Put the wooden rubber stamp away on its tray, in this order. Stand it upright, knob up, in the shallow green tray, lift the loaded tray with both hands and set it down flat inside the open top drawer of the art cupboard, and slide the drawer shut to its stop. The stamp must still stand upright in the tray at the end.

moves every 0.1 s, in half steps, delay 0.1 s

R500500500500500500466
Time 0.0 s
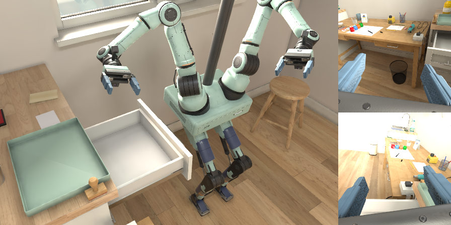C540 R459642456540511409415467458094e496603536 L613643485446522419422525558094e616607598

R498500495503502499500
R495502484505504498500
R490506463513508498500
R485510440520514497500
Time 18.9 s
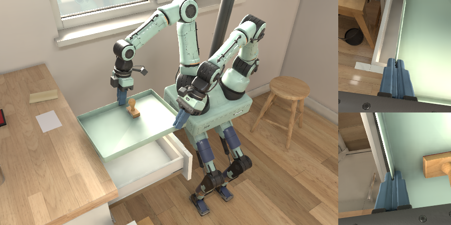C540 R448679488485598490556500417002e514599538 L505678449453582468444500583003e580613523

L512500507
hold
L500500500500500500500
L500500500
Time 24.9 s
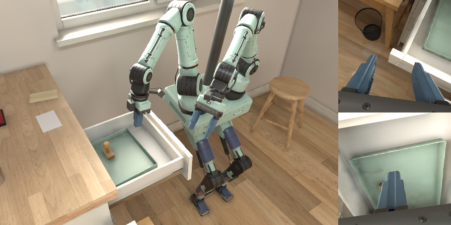C540 R468691465488599492555500417000e510599526 L527678441462580453423501564060e581607532

R641502474503502495500 L644464511496466503500e532470567
R641502474503502495500 L644464511496464503500e528476565
R641502474503502495500 L641464512497466501500e527480560
R634506474 L637466512499468502500e531484553
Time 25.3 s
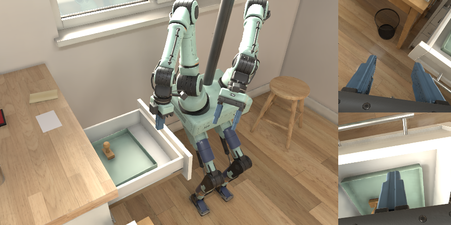C540 R493691460490599494554500416000e515598528 L552671443472578444411501546060e588601546

R623514478503502495500 L623470512499470502500e524488545
R596532481 L598476507499476502500e513492534
R567548486500502496500 L570484506497482501500
R535562489 L539490503498490499500
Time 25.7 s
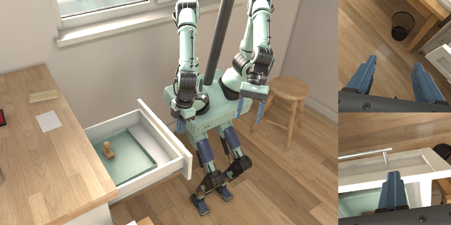C540 R511694457491600496553501415000e515598523 L571667445479577439405500532060e592600552

R515568492
R505560496 L507498499
R501544498
R500526500
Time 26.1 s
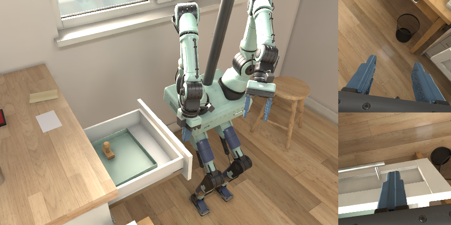C540 R514703456492600495553500415000e514598517 L574666445482577438404500529060e592599553

hold
hold
hold
hold
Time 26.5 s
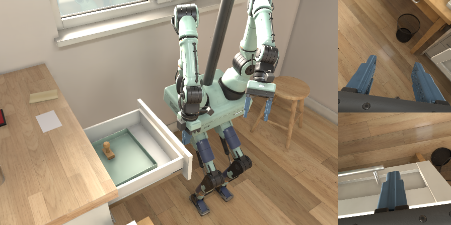C540 R514706456493600495553500415000e514598515 L575666445482577438404500529060e592599553

R495500497
R489500492499500502500
R475500484498500504500
R461502475496500507500
R444502465492498511500
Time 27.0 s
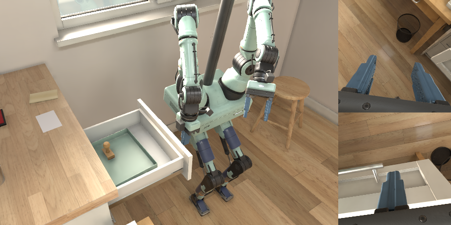C540 R512706454492599494553500415000e514599514 L575666445482577438404500529060e592599553

R429502455486496517500
R409502445480494525500
R397504438476490532500
R392504435474488536500
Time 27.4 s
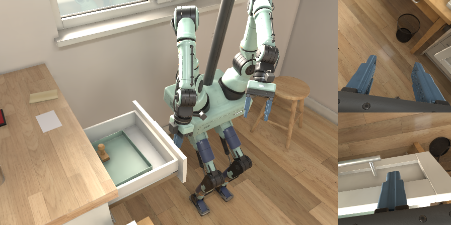C540 R501707447482597487555499416000e514599510 L575666445482577438404500529060e592599553

R391504432471488537500
R398504436472490535500
R407502441474490531500
R417502448478490529500
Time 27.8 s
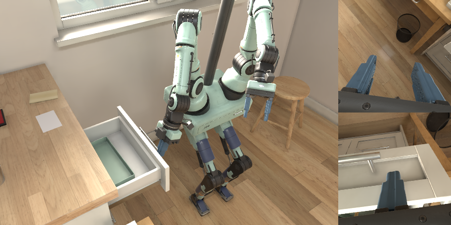C540 R486707438466590473559498419000e516600505 L575666445482577438404500529060e592599553

R429502455481490524500
R437502461484492521500
R442504464485494519500
R435504460484494521500
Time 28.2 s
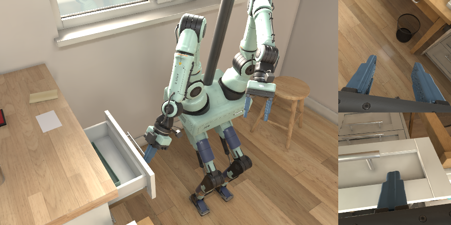C540 R473707431455581461563498423000e518602497 L575666445482577438404500529060e592599553

R418504449479492527500
R404502437474490531500
R397502433471490532500
R401502435473492529500
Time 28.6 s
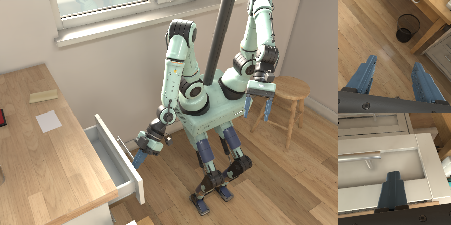C540 R460708423446568451567500426000e503607490 L575666445482577438404500529060e592599553

R408502439478494524500
R417502444481498522500
R425500450483498518500
R435500456488500514500
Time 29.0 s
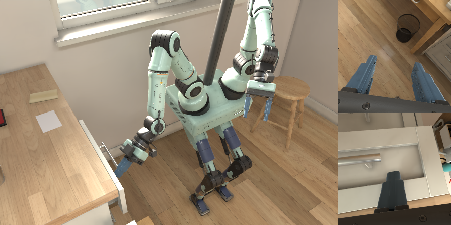C540 R447708415440555442569500428000e493612486 L575666445482577438404500529060e592599553

R445500463491500509500e454530489
R455500469e463524494
R465500477
R471500482
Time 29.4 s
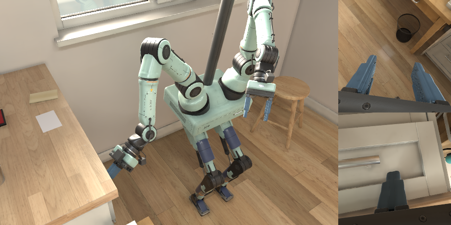C540 R437708408436547439569500428000e485617483 L575666445482577438404500529060e592599553

R482500488
R488502493
hold
hold
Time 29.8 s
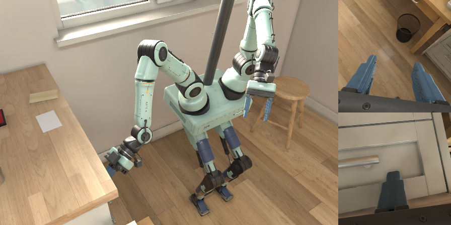C540 R434708406436547439569500428000e483619483 L575666445482577438404500529060e592599553

hold
R501498503 L498500499
R513492509499500502540
R537484524499500502540
R560474541500500500540
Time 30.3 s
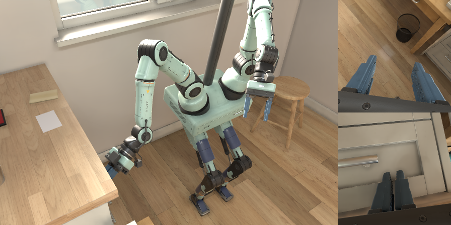C540 R435708407436546439569500428024e483619483 L574666445482577438404500529060e592599553

R578468549500500500521
R579466552
R566474542
R549482531
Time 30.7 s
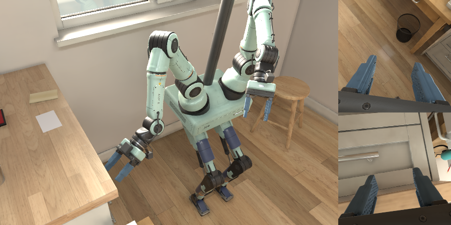C540 R448702415436546439569500428060e495610487 L575666445482577438404500529060e592599553

R528490520
hold
R505498503
hold
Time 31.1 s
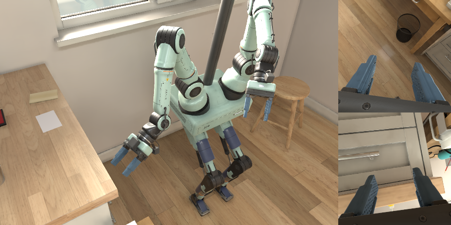C540 R451701417436546439569500428060e499609488 L575666445482577438404500529060e592599553

hold
hold
hold
hold
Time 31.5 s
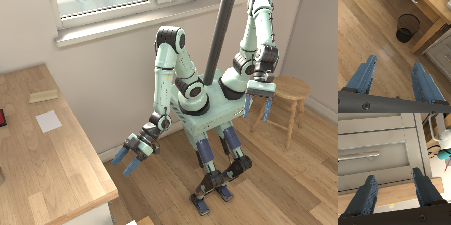C540 R451701417436546439569500428060e499608488 L575666445482577438404500529060e592599553

hold
hold
hold
hold
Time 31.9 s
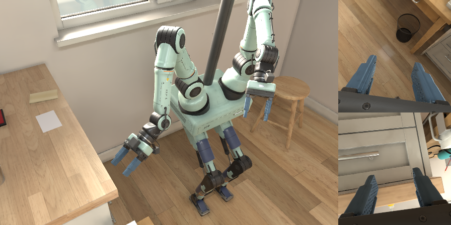C540 R451701417436546439569500428060e499608488 L575666445482577438404500529060e592599553

done
